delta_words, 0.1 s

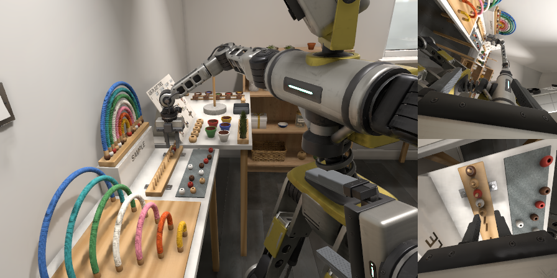R -181 510 1067, 0 100 0, 99 0 -12, 31. L 141 258 295, -27 25 93, -15 -96 22, 110. Base. Camera 587, -2 42 91, 100 5 0

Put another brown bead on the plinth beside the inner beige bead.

R right 43 up 8 near 2 tipaway 0 L right 0 tipaway 0 B500500500
